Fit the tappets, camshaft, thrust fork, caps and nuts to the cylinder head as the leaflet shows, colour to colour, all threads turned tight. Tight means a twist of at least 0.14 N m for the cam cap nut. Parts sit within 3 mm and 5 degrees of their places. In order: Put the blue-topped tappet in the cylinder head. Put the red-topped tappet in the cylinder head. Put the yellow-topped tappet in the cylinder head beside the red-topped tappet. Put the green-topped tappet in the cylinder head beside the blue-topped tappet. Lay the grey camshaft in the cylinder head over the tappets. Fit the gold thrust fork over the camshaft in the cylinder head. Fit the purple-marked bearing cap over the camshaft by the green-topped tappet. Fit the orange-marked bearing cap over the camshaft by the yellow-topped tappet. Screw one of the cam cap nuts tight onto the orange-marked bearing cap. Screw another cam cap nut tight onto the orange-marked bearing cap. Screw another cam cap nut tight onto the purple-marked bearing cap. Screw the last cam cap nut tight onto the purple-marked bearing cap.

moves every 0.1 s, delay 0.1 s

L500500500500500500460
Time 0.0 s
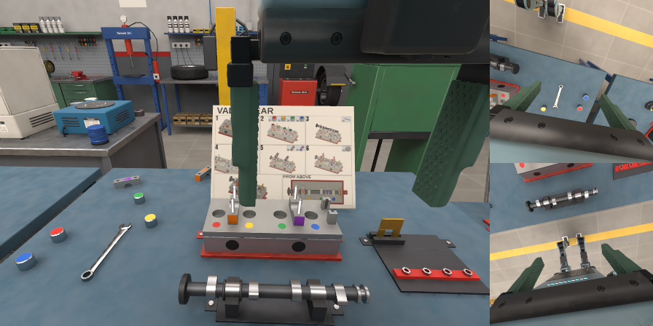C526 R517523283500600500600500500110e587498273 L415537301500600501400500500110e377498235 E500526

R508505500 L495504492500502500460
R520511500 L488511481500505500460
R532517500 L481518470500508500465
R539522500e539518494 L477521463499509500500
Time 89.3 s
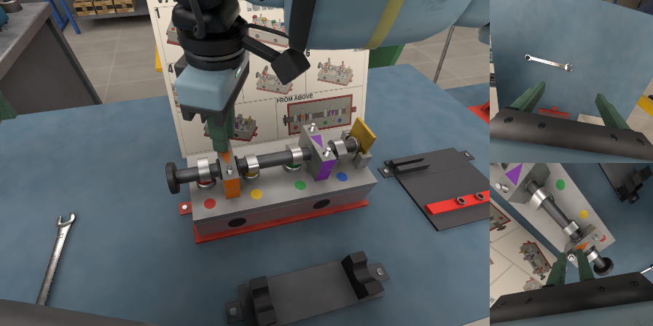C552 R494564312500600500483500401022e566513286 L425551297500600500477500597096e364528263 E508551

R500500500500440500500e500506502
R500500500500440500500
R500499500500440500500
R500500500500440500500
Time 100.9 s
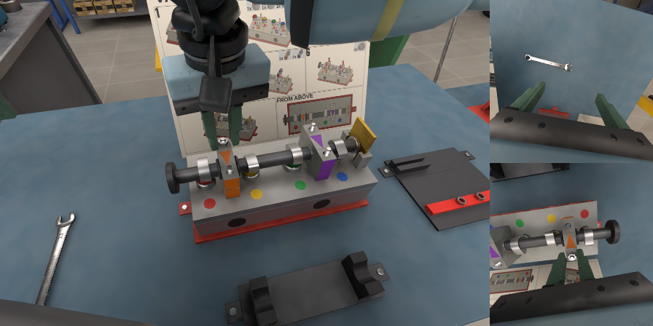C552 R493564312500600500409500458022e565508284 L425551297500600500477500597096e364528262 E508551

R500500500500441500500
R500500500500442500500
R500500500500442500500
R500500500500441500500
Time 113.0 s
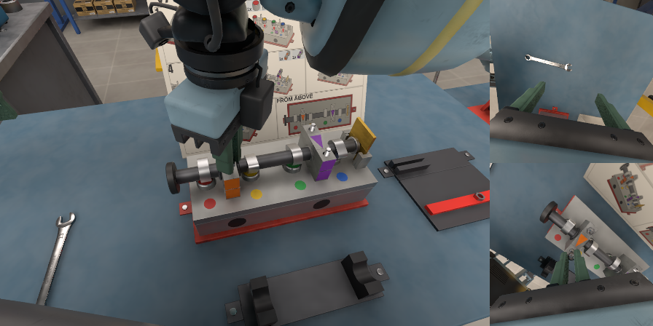C552 R496560298500600500541500591013e571520288 L425551297500600500477500597096e364528262 E508551

hold
R500504501
R499508502
R499510501
R500508500
R500504500
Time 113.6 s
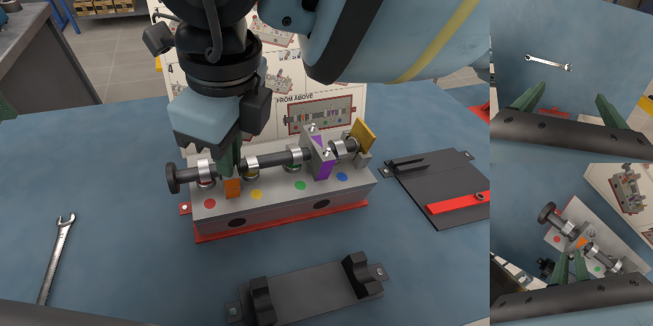C552 R496563299500600500542500591013e571522288 L425551297500600500477500597096e364528263 E508551

hold
hold
R500502501500524500500
R501502501500548500500
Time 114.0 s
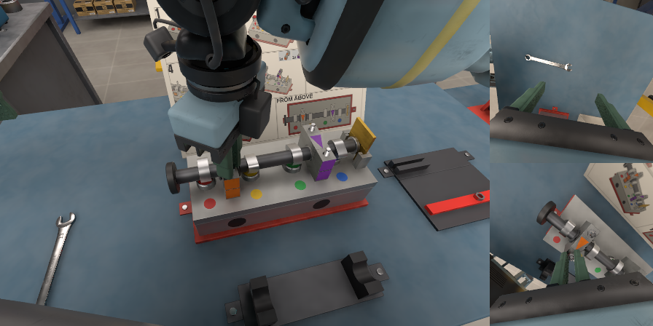C552 R496564299500600500545500589013e571522289 L425551297500600500477500597096e364528263 E508551

R501502501500558500500e503490497
R501502501500559500500
R501502500500560500500e502487496
R501502500500560500500
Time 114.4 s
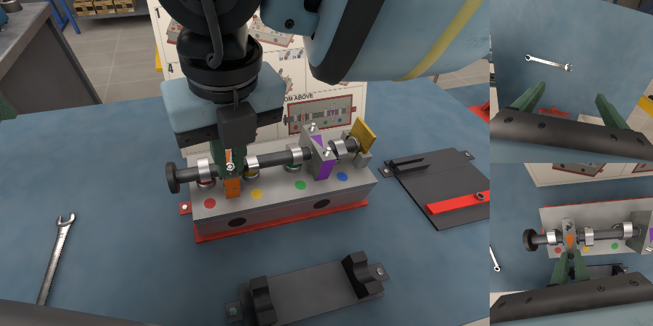C552 R496564299500600500597500526013e571519288 L425551297500600500477500597096e364528263 E508551

R501502500500559500500
R501502500500559500500e501486495
R501502500500560500500
R501502500500560500500
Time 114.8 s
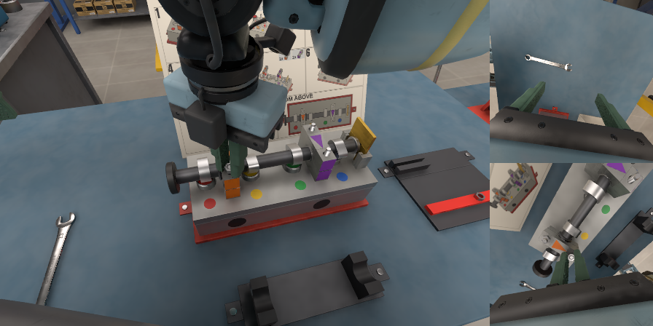C552 R496564299500600500582500443013e572513286 L425551297500600500477500597096e364528263 E508551

R501502500500559500500
R501502500500559500500e499484493
R501502500500560500500
R501502500500560500500
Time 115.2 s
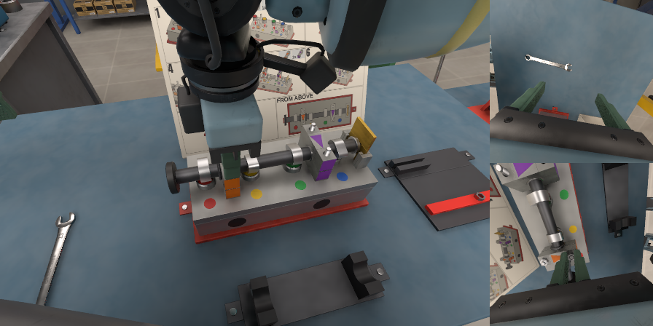C552 R496563299500600500509500400013e572507283 L425551297500600500477500597096e364528263 E508551

R501502500500560500500e497483492
R501502500500559500500
R501502500500559500500
R501502500499560499500e495483490
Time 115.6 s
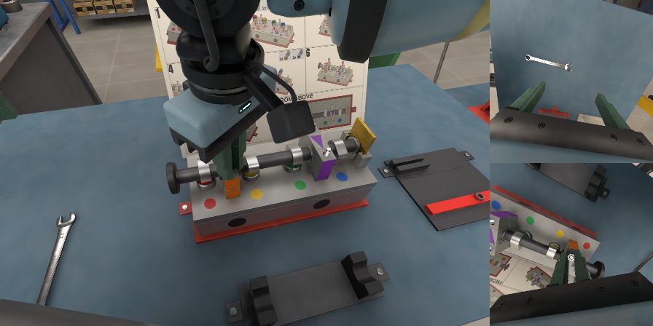C552 R496564299500600500437500422013e570500280 L425551297500600500477500597096e364528263 E508551

R501503500499560499500
R501503500500560499500
R501503500500560499500e490480486
R501503500500559499500
